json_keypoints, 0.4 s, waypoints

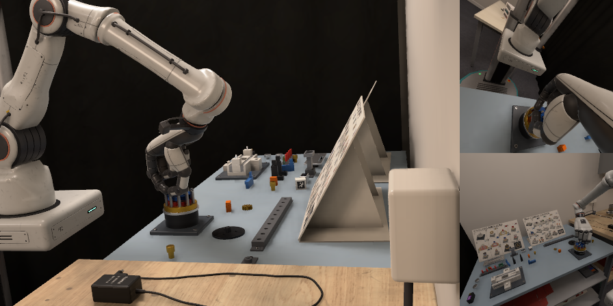R 465 -1 92, -6 8 -99, -86 50 9, 0, tips 24 53 155, 26 77 157, 9 64 90, -14 61 80, -32 59 73. Base. Camera 948 -1182 424, -26 95 -19, 96 25 -9
{"arm": {"points": [472.4, -11.1, 211.6, 473.9, -6.4, 91.2, 456.6, 3.6, 93.1], "thumb": [24.0, 53.5, 154.6], "index": [26.2, 76.6, 156.6], "middle": [9.3, 64.1, 90.0], "ring": [-14.1, 61.0, 80.4], "little": [-31.5, 59.4, 73.0]}, "base": [0.0, 0.0, 0.000]}

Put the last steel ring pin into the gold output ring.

{"arm": {"points": [472.4, -11.1, 211.7, 475.0, -7.1, 91.2, 455.5, 4.3, 93.3], "thumb": [24.1, 47.1, 154.6], "index": [25.4, 85.3, 156.6], "middle": [9.3, 62.2, 94.0], "ring": [-14.1, 60.0, 82.4], "little": [-30.5, 57.4, 76.0]}, "base": [-0.1, 0.1, 0.000]}
